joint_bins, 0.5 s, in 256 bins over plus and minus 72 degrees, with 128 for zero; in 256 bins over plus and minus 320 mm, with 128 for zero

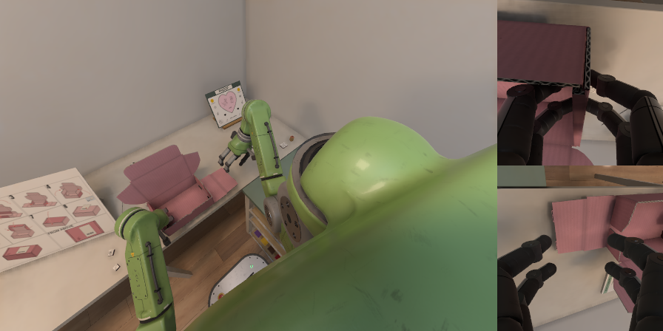R joints 26 -33 93 60 96 -160 -35, 441 -267 178, 16 35 -92, -6 94 34, 61, tips 19 -39 147, 18 38 147, -18 38 146, -18 -38 147. L joints -22 -30 54 92 30 -115 -31, 466 82 74, 40 0 -92, -3 100 -2, 3, tips 19 11 144, 18 -8 143, -18 -9 144, -18 10 144. Torso joints 743. Base. Head -41 54. Camera 87 -49 740, 44 -38 -81, -66 -75 0

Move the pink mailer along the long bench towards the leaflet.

128 128 128 128 128 128 128 123 128 128 128 128 128 128 128 128 128 128 128 128 131 127 128 129 128 129 125 0 128 128 128 128 129 127 128 128 128 128 128 128 128 128 128 128 128 128
